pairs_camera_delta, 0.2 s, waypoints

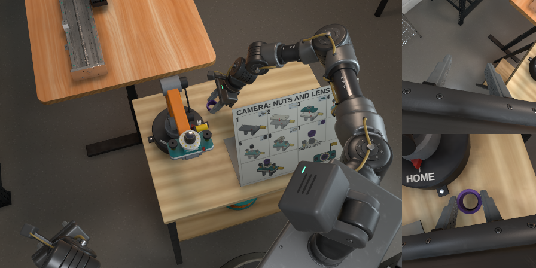R 41 -107 1503, -50 49 72, -16 -86 48, 40. L -341 239 954, -47 -1 88, 69 -63 35, 60. Base. Camera 1308, 0 -48 -87

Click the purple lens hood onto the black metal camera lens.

R: position x=-1 y=-17 z=-54 rotation rx=+0.0 ry=+1.2 rz=+2.1 grip=-39 | L: position x=+0 y=+0 z=+0 | base forward=+0 left=+0 turn_left=+0.0
